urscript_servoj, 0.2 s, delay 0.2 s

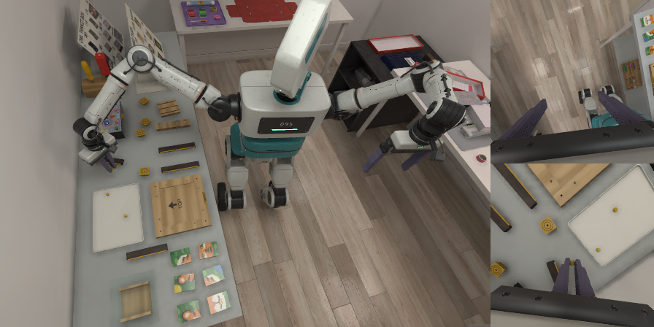R joints 35 126 -77 88 -55 60 -96, 141 -699 90, 1 0 -100, 78 -62 1, 13. L joints -18 140 49 88 139 -106 35, 379 276 425, 0 0 -100, 0 -100 0, 128. Torso joints 308. Base. Camera 756 -298 1121, -50 14 -85, 11 99 10
servoj([0.6192, 2.1951, -1.3513, 1.5357, -0.9521, 1.0397, -1.6721]) # right
rq_move(229) # right
servoj([-0.3126, 2.4495, 0.8474, 1.5281, 2.4229, -1.8579, 0.6083]) # left
rq_move(0) # left
set_torso([0.308])
set_base([0.000, 0.000, 0.0000])

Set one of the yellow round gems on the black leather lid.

servoj([0.7966, 2.2697, -1.6250, 1.3690, -0.8832, 1.0782, -2.0248]) # right
rq_move(234) # right
set_base([0.000, 0.000, 0.0003])
